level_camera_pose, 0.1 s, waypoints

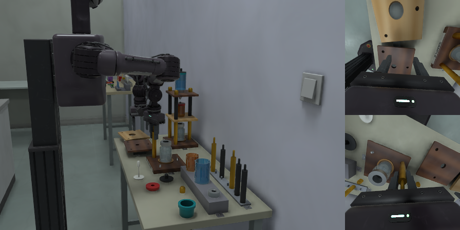R -85 472 1517, 0 100 0, -67 0 74, 20. L -171 489 1729, 0 100 0, 96 0 27, 61. Base. Camera 602, 0 23 97, 100 -1 0
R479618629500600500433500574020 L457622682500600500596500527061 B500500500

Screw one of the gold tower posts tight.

R479618629500600500432500573028
